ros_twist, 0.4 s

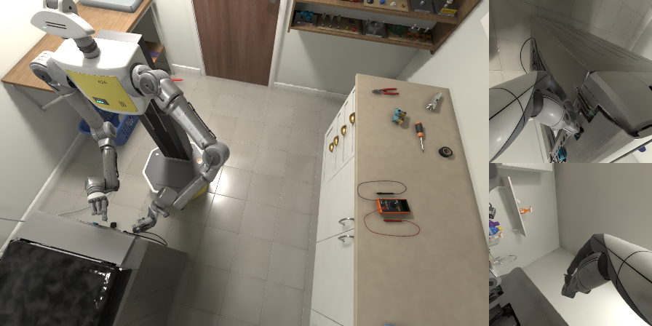R 616 96 121, 85 50 -18, -7 43 90, 0, tips 18 41 123, 19 59 124, 7 47 75, -11 44 66. L 627 171 -11, 72 -68 13, -16 2 99, 0, tips 18 -42 122, 19 -60 123, 7 -47 75, -11 -44 67. Base. Camera 708 713 1090, -44 -7 -90, -17 99 1

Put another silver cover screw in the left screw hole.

right_twist: {linear: {x: 0.000, y: 0.000, z: 0.000}, angular: {x: 0.00, y: 0.00, z: 0.00}}
right_gripper: {position: 0.000}
right_thumb: {thumb_x: 0.000, thumb_y: 0.000, thumb_z: 0.000}
right_index: {index_x: 0.000, index_y: 0.000, index_z: 0.000}
right_middle: {middle_x: 0.000, middle_y: 0.000, middle_z: 0.000}
right_ring: {ring_x: 0.000, ring_y: 0.000, ring_z: 0.000}
left_twist: {linear: {x: 0.007, y: -0.001, z: 0.002}, angular: {x: 0.00, y: 0.00, z: 0.00}}
left_gripper: {position: 0.000}
left_thumb: {thumb_x: 0.000, thumb_y: 0.000, thumb_z: 0.000}
left_index: {index_x: 0.000, index_y: 0.000, index_z: 0.000}
left_middle: {middle_x: 0.000, middle_y: 0.000, middle_z: 0.000}
left_ring: {ring_x: 0.000, ring_y: 0.000, ring_z: 0.000}
cmd_vel: {linear: {x: 0.000, y: 0.000}, angular: {z: 0.000}}
